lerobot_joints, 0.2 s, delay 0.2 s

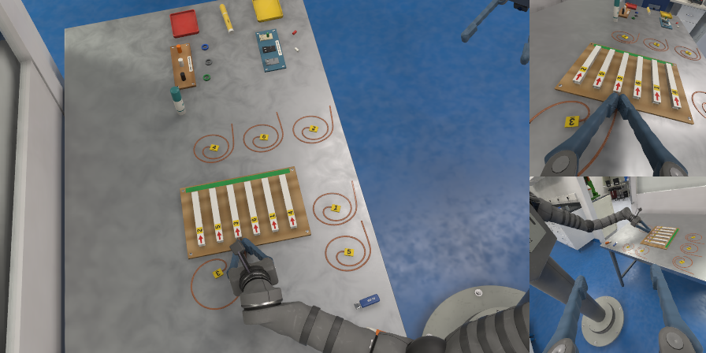R joints -6 49 35 122 -97 116 -82, 349 -306 286, 16 89 -43, 98 -21 -6, 124. L joints 38 25 -15 59 -124 71 -81, 739 251 24, 54 -63 -56, -75 -66 1, 0. Camera 339 752 1326, 28 -45 -85, -91 -42 -8
{"right_j1.pos": -5.5, "right_j2.pos": 49.2, "right_j3.pos": 35.1, "right_j4.pos": 122.3, "right_j5.pos": -96.7, "right_j6.pos": 115.7, "right_j7.pos": -81.6, "right_grip.pos": 100, "left_j1.pos": 37.9, "left_j2.pos": 24.7, "left_j3.pos": -15.0, "left_j4.pos": 59.0, "left_j5.pos": -124.3, "left_j6.pos": 71.1, "left_j7.pos": -80.7, "left_grip.pos": 0}

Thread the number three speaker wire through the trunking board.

{"right_j1.pos": -5.5, "right_j2.pos": 49.1, "right_j3.pos": 35.0, "right_j4.pos": 122.3, "right_j5.pos": -96.7, "right_j6.pos": 115.7, "right_j7.pos": -81.6, "right_grip.pos": 100, "left_j1.pos": 44.4, "left_j2.pos": 23.1, "left_j3.pos": -19.1, "left_j4.pos": 51.2, "left_j5.pos": -125.4, "left_j6.pos": 73.2, "left_j7.pos": -83.5, "left_grip.pos": 23}
